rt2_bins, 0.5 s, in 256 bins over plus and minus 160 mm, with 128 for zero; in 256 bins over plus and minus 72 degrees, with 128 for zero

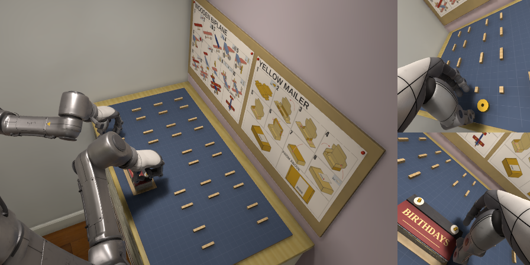R 483 -25 64, 1 0 -100, 100 -5 1, 15, tips 16 29 123, 18 73 124, 7 47 80, -11 44 71. L 466 223 54, 0 0 -100, -90 -43 0, 35, tips 14 -25 134, 25 -76 135, 7 -76 135, -10 -43 71. Base. Camera 223 -576 868, 45 55 -70, 81 -58 7

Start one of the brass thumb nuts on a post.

0 123 91 142 128 128 162 219 128 128 128 128 128 128 128 128 128 128 128 128 126 113 124 128 128 128 168 128 128 128 128 128 128 128 128 128 128 128 128 128 128 128
